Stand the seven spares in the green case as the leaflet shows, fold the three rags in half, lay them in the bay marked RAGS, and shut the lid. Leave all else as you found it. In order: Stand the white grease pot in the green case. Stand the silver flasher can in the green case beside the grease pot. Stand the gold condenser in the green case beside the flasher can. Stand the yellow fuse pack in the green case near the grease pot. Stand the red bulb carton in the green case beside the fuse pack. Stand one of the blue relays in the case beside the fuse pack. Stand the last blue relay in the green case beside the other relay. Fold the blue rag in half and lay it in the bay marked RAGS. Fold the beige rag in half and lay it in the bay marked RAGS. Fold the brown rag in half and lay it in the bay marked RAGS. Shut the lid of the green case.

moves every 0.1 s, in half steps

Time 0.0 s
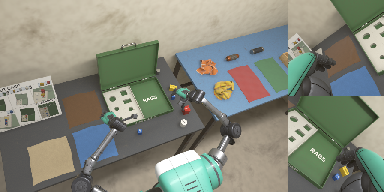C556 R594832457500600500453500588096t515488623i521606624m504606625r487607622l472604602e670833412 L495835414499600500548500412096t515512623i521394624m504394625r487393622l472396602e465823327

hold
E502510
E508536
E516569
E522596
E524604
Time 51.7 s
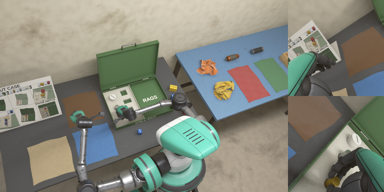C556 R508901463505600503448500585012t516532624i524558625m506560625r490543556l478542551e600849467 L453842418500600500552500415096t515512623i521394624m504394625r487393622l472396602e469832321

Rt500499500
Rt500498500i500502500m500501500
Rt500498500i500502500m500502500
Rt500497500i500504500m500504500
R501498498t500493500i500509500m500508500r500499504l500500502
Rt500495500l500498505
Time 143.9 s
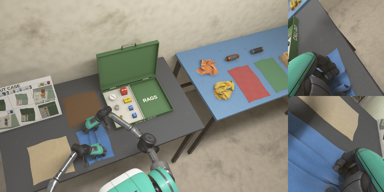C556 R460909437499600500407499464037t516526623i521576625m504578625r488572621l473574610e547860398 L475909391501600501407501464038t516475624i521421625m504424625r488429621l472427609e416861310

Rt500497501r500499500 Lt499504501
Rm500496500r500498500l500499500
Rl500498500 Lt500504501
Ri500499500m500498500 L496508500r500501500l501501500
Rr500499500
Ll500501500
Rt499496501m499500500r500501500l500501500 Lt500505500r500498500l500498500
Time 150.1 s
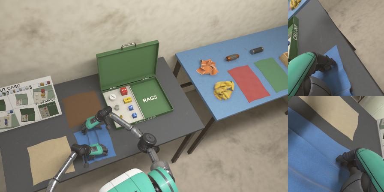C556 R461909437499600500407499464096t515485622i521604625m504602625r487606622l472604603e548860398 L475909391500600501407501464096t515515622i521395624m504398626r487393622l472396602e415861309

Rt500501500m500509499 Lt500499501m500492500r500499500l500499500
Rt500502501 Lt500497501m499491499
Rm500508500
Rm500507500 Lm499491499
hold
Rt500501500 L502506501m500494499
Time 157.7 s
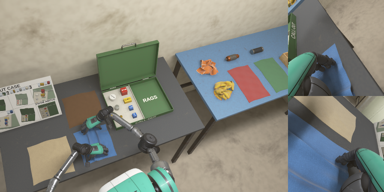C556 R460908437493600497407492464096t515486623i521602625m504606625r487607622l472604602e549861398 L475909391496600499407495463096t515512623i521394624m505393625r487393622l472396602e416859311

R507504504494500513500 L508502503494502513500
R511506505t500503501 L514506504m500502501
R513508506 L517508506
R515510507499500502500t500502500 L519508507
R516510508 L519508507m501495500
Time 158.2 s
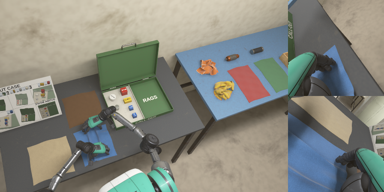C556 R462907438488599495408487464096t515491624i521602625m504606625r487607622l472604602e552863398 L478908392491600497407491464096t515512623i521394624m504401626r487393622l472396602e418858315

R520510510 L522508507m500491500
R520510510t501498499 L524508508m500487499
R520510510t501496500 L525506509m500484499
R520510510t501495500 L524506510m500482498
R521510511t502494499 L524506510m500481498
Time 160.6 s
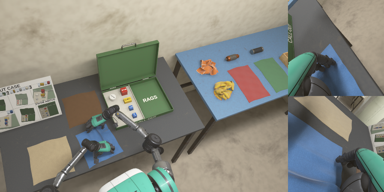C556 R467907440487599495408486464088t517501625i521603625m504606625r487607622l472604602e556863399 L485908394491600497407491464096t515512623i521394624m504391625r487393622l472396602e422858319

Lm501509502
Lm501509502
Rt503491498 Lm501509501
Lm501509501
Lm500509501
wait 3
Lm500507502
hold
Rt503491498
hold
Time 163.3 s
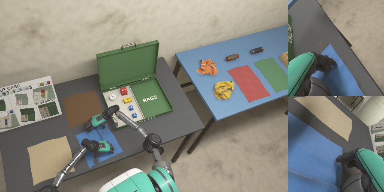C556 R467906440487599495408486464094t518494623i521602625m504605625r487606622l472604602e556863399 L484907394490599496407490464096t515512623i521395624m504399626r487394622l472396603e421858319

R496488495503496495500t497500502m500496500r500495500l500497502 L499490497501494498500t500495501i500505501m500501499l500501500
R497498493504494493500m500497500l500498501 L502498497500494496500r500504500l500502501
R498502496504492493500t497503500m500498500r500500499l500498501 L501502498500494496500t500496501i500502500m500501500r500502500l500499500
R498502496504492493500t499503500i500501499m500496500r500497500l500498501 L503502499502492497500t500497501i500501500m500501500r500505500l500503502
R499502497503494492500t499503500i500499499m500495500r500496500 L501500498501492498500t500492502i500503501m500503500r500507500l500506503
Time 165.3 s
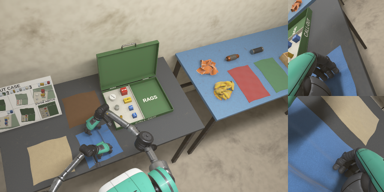C556 R465906437511599507417514445051t515514624i521580626m504581625r488580622l473582609e543855398 L486906393502600501417502444053t515487625i521419626m504420625r488420622l473417611e417861312

Rt500506500i500495500m500497500 Lt500500499i500501500l499494498
Rt500498500i500501500m500499500 Lt500498500i500503500m500501500l500502499
R498500499 Lt499500500i500501500m499500500l500506500
R500502500i500502500 Lm500499500
R501504498
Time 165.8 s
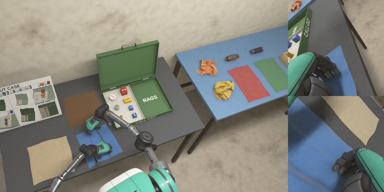C556 R465906437511599507417514445049t515515624i521579626m504580625r488580622l473582609e543855398 L486906393502600501417502444050t515486625i521421626m504421625r488420622l473418610e417861312

Rt500499500
R500502500
R500502500
R500502500
R500502500
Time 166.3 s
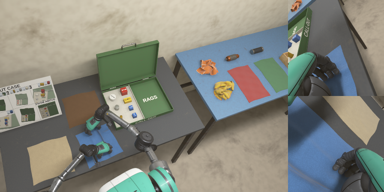C556 R465907437511599507417513445050t515515624i521579626m504580625r488580622l473582609e543855398 L486906393502600501417502444050t515486625i521421626m504420625r488420622l472418610e417861312

R495504497
R490504494
R486504491
R485504490i500503500
R483504489i500504500
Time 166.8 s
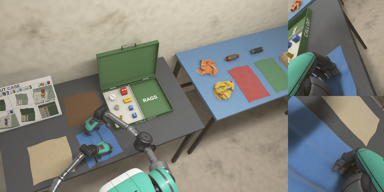C556 R463908435511599507417513445047t515515624i521576625m504578625r488580622l473582609e541855397 L486906393502600501417502444050t515486625i521421626m504420625r488420622l472418610e417861312

R483504489i500505500
R483504489i501506501
R483504489i501507501m499504501
R483504489i501508501
R483504489m499504501
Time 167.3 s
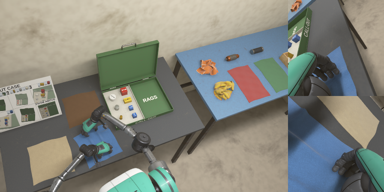C556 R459908433511599507417513445047t515514624i521575625m504578625r488580622l473582609e538855396 L486906393502600501417502444050t515486625i521421626m504420625r488420622l472418610e417861312

R488504493i500509500m500504501
Ri500510500m500505501
R497504498
Ri501509500
Ri501508501
Rm500504501
hold
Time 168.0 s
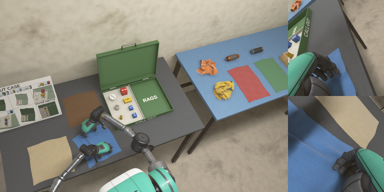C556 R458907433511599507417513445051t515514624i521580626m504580625r488580622l473582609e537854395 L486906393502600501417502444050t515486625i521421626m504420625r488420622l472418610e417861312

Ri500507500
Rm500503501
R497500498i500506500 L497500501
R497494498
R497494501496498502500 L494502501
R499496506494498510500i500497500m500501500
R499500509491500514500i500495500m500497499 L497502501
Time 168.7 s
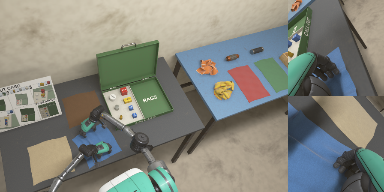C556 R457907433508600505418510444054t515514624i521585626m504583626r488580622l473582609e536854395 L485907394502600501417502444050t515486625i521421626m504420625r488420622l472418610e417861312

R499502509491500514500i500495500 L497502501501500498500
R497500508490500512500i500497500 L496502502
R496500507491498511500 L494502501
R497500505495500508500
hold
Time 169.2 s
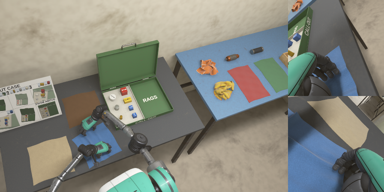C556 R456907434498600498417497444050t515514624i521580626m504580625r488580622l473582609e534854394 L484907394503600501417503444050t515486625i521421626m504420625r488420622l472418610e417861311

hold
hold
hold
R500502500 L501502498
R500504500 L501504498
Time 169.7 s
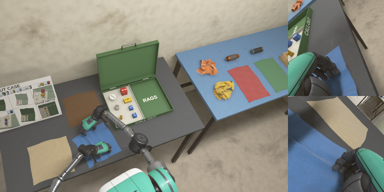C556 R456907435497600498417497444050t515514624i521580626m504580625r488580622l473582609e534854394 L484907394503600501417503444050t515486625i521421626m504420625r488420622l472418610e417861311

R501506498 L500506500
R501506498 L500506500
R500506500 L500506500
R500506500 L501506498
R500508500 L500508500
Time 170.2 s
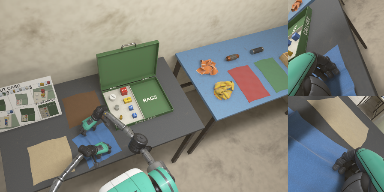C556 R456908434497600498417497444051t515514624i521580626m504580625r488580622l473582609e534854394 L484909394503600501417503445050t514486625i521421626m504420625r488420622l472418610e417862311

L500508500
Lt501500500
R502506501
hold
hold
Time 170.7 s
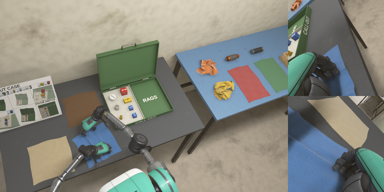C556 R456908434498600498417497444051t515514624i521580626m504580625r488580622l473582609e534854394 L484909394502600501417503445050t514486624i521421626m504420625r488420622l472418610e417862311

Lt502500500
hold
Rt500502500i500497500m500498500r500498500l500499500 Lt501498500i500502500m500502500r500502500l500501500
R503506502t500505500r500494500l500494500 L498506499t501495500i500503500r500507500l500506500
R505506503t501512499i500494499m500497499 L495506497t501488499i500506499m500503499
R507506504t501519497i500491498m500495499r500495500l500495500 L493506496501498498500t502481497i500509498m500505499r500505500l500505500
R507506504t501518497i500492499m500495499r500497500l500497500 L493506496t502482497i500508499m500505499r500503500l500503500
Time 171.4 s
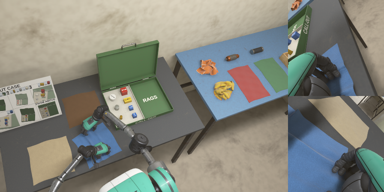C556 R458909435498600498417497444034t515524623i521571624m504575625r488573622l472575609e535854394 L483909393502600501417503444034t515476623i521429624m504425625r488427622l472424610e417862310

R505506503t501515497i500493499m500495499r500496500l500496500 L495506497501500498500t501484497i500507499m500505499r500504500l500504500
R505504503t501511498i500494500m500494500r500495500l500495500 L494504499t501491499m500504500r500505500l500505500
R506504501m500495500r500495500l500495500 L493502496t501492498i500506499m500505500r500505500l500505500
R508504503t501506499i500495499m500495500r500496500l500496500 L492504495t500495499m500505500r500504500l500504500
R510504504t500504500i500494499m500496500r500495500l500496500 L490504496t500495499i500506499m500505499r500504500l500504500
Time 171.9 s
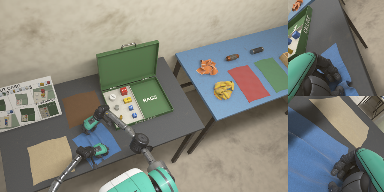C556 R459909436497600498417496444012t516538621i521564624m504568624r488566622l472568609e536855395 L482909392503600502417504444013t516462621i521436624m504430624r488434622l472431610e416863309

R508506505t500500501i500496500l500496500 L492504497t500498500m500504500l500503500
R507506504t499496502i500500501r500496500l500496500 L494504499t500501501i500501500m500504500r500503500l500503500
Rt499495502m500497501r500497500l500496500 Lt499505502i500499501l500503500
Rt499495502r500497500 Lt499506502i500498501m500503500r500502500
Rt500495501 Lt499506502i500498501r500502500l500502500
Rt500495501r500498500l500498500 Lt500505501
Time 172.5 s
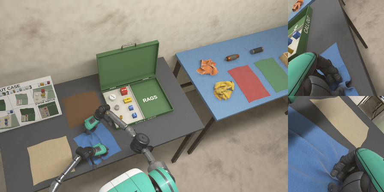C556 R459909436497600498417496444013t516536622i521563625m504565625r488561622l472562609e537855395 L481909392503600502417504444016t515465622i521437624m504432625r488438622l472436610e415863308

Rr500498500 Lt500505501m500503500
Rt499495502 Lt500505502i500499501r500501500
Ri500501501 Lt500505502
R503506502t499495502 Li500499501
R501502503 L500502500m500502500r500501500l501502500
R497496501i500499500m500499500r500499500l501499500 L503496502
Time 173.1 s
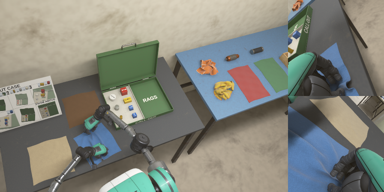C556 R459909436497600498417496444014t516535623i521563625m504564625r488559622l472561609e536855395 L481909392503600502417504444016t515467623i521436625m504434625r488440622l472438610e415863308

R495494497501500498500t500494501i500501500m500499500r500501500l500502500 L507494504499500502500t500506501i500498500m500499500r500499500l500499500
R494494494m500501500r500504500l500504500 L510494506499500502500m500499500r500496500l500495500
R494496494501500498500t500493500i500507500m500506500r500508500l501508500 L510496506498500503500t500508500i500493500m500494500r500488500l501492500
R494498494502500497500t500498500i500502500m500502500r500506500l500506500 L510496506t500502500i500498500m500499500r500494500l500494500
R493498493t500495500i500505500m500505500r500508500l500508500 L510498506499500502500t500506500i500494500m500495500r500492500l500491500
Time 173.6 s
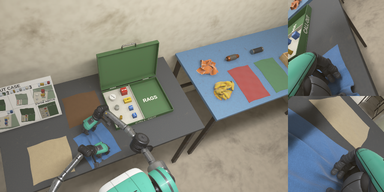C556 R458908435499600499417499444025t515527624i521567625m504567625r488566622l472568609e536855395 L483908394501600501417501444029t515475624i521431625m504431625r488431622l473430610e417862311

R493498493502500497500t500496500m500503500 L510498506499500502500t500506500i500494500m500494500r500493500l500491500
L507498504
R497498498
hold
hold
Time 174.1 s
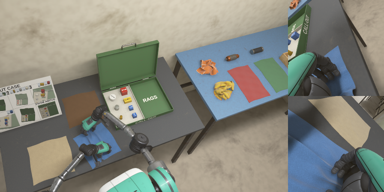C556 R457908434500600500417500444032t515523624i521570625m504571625r488571622l472573609e535854395 L484908394500600500417500444041t515481624i521425626m504425625r488424622l473422610e418861312

hold
R500502500 L500502500
R501506498 L500504500
R501508498 L500508500
R500508500 L501508498
R500508500 L501508498
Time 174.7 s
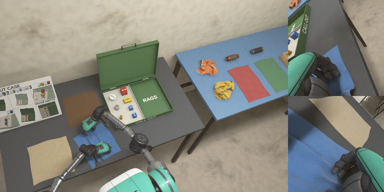C556 R457909434500600500417500444032t515523624i521570625m504570625r488571622l472573609e535855394 L485909394500600500417500444041t515481624i521425625m504425625r488424622l473422610e418862312

R502510501 L500510500
hold
hold
hold
Ri500501500 Li501500500
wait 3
R502508501r500497500l500497500 L498508499r500504500l500503500
R503508502t500506499i500497500m500499500r500495500l500495500 L497508498t500493500i500503500m500502500r500506500l500506500
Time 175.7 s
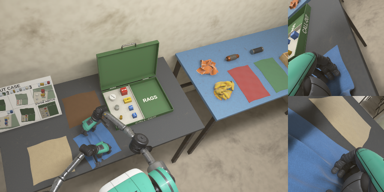C556 R457909434500600500417500444032t515523624i521570625m504571625r488569622l472571610e535855394 L484909394500600500417500444041t515481624i521425625m504425625r488426622l473424610e418862312

R507508504t501513497i500494499m500497499 L493508496t501487498i500507499m500503499
R508508505t501517496i500491498m500495499 L492508495t501482496i500510498m500505499r500503500
R510508506t501513497r500498500l500498500 L490508496t501484496i499510498m500505499r500503500l500503500
R511508505i500491498m500496499r500498500l500498500 L490506496i499511499m500504500r500503500l500503500
R511506505t500501500i500494499m500498500r500497500l500497500 L489506495t500496500i500509499m500504500r500503500l500504500
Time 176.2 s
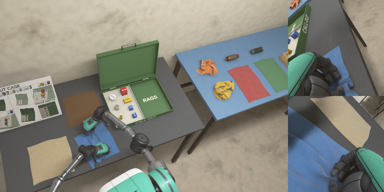C556 R458909435500600500417500444010t516540620i521564624m504566624r488565622l472567610e536855395 L483909394501600501417501444017t516463620i521431625m504431624r488432622l473430610e417862311

R508506505t499491504i500506501m500498501r500497500l500497500 L489508495t500497500i500509499m500504500r500503500l500504500
R508506505t499493504i500507502r500496500l500496500 L490508494t500497500m500504500r500504500l500504499
R508508505t499496503m500502501 L490508494t500496499i500509498m500503499r500504500l500503499
R510510506t500501501r500495500l501496500 L487508494t500496499i500509498m500503499r500504500l500503500
R510510506t500499500i500499500m500499500r500502500l501502500 L489508495i500508498
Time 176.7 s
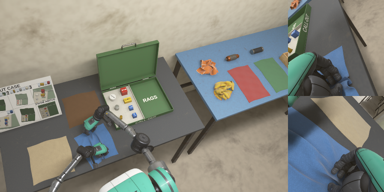C556 R459909436499600500417499444018t515537624i521570626m504570625r488559622l472561610e537855395 L481909393501600501417501444005t516457620i521437624m504437623r488438622l472436609e416862309

R511512505t500504498i500495499m500496499 L489508495t500498500m500502501r500502500l500502500
R511510505t501510496i500491498m500493499 L489508495t500498500i499507499r500502500l500502500
R510510506t501513495i500490497m501492498 L489508495m500502500l500502500
R508510505t501509497i500491498 Lt500497499i500506499m500504499r500502500l500502500
L494510499i500506498r500502500l500502500
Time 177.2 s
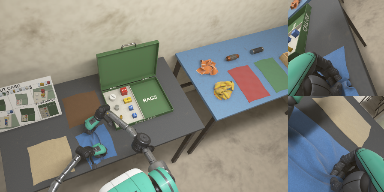C556 R461909436499600500417499444001t516547620i521562624m504565624r488563622l473564610e538856396 L480909392501600501417501444000t516455620i521440624m504440624r488441622l472439609e416862308

Rm500497500 Li500507498r500502500l500502500
Rr500499500l500499500 Lt500497500m500502500r500502500
R503510502t500503499i500496499m500498500 Ll500501500
Lt500497499i500508498m500502500r500502500l500501500
Rm500497500r500499500 Lt500496498i500509498m500503499l500502500
Rl500499500
Lr500501500
L495510497
Lt501496499i499509497m500502500l500501500
Rt500504499 Lr500501500
hold
Rr500499500 Lt501495498i500510497m500502499r500501500l500501500
Ri499495499
